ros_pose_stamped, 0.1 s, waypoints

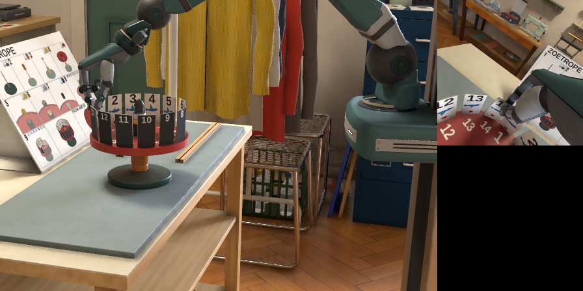R 717 177 176, 5 23 -97, 100 -6 3, 0, tips 15 39 124, 17 52 126, 7 44 68. Camera 363 1689 541, 5 -96 -28, -100 -6 2
pose: {position: {x: 0.7168, y: 0.1767, z: 0.1763}, orientation: {x: -0.723, y: -0.681, z: -0.096, w: 0.069}}
gripper: {position: 0.0000}
thumb: {thumb_x: 0.0154, thumb_y: 0.0391, thumb_z: 0.1245}
index: {index_x: 0.0166, index_y: 0.0523, index_z: 0.1257}
middle: {middle_x: 0.0066, middle_y: 0.0441, middle_z: 0.0683}

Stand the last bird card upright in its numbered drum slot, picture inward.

pose: {position: {x: 0.7180, y: 0.1903, z: 0.1698}, orientation: {x: -0.722, y: -0.682, z: -0.097, w: 0.069}}
gripper: {position: 0.0003}
thumb: {thumb_x: 0.0168, thumb_y: 0.0450, thumb_z: 0.1226}
index: {index_x: 0.0175, index_y: 0.0463, index_z: 0.1238}
middle: {middle_x: 0.0066, middle_y: 0.0438, middle_z: 0.0686}
